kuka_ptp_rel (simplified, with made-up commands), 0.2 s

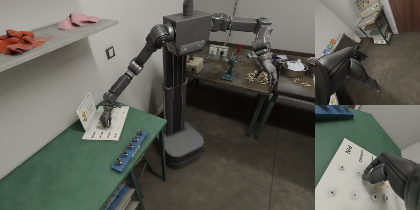R joints -34 23 54 74 51 -38 -14, 128 -664 26, 0 0 -100, 64 -77 0, 0, tips 13 31 104, 14 47 105, 5 37 60, -8 34 53, -18 33 48. L joints 80 60 -87 118 50 -69 64, 524 221 316, 0 0 -100, -100 0 0, 81, tips 13 10 103, 18 -89 104, 3 -90 105, -11 -90 102, -24 -88 86. Torso joints 930. Base. Camera 1047 -675 880, -71 30 -64, 44 90 -6

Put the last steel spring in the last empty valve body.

R: PTP_REL {A1 -0.20, A2 -0.02, A3 0.19, A4 0.61, A5 -0.26, A6 -0.42, A7 0.46}
R: SET_little({little_x -0.1, little_y 0.0, little_z -0.9})
